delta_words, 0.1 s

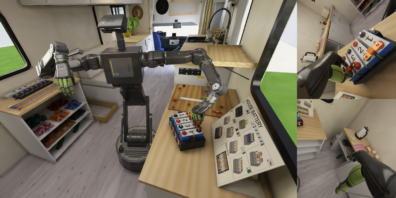R -446 344 658, -1 100 0, 33 0 -95, 96, tips 15 -12 123, 21 106 124, 4 106 125, -13 107 122, -28 104 102. L 256 576 577, 3 95 -30, 100 0 10, 5, tips 16 -36 124, 15 -67 125, 7 -45 63, -10 -43 57, -22 -41 51. Base. Camera 726, -4 56 83, 100 7 0

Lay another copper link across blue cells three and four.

R right 0 tipaway 0t500500500 L right 1 down 4 near 1 tipaway 0 close 5t501494498i501506499r500500500l501500499 B500500500
